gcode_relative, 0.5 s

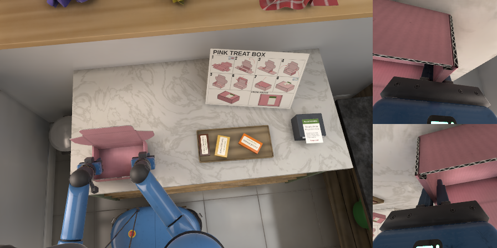R 440 -31 42, 47 3 -88, -4 100 1, 14. L 433 197 22, 47 2 -88, -4 100 0, 13. Base. Camera 178 -208 1292, 31 -1 -95, -5 -100 0

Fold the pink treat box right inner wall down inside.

T1 G91 G1 X0.2 Y-1.1 Z-1.8 A0.1 B0.0 C0.1 S0.1
T2 G91 G1 X0.0 Y0.0 Z0.0 A0.0 B0.0 C0.0 S0.1
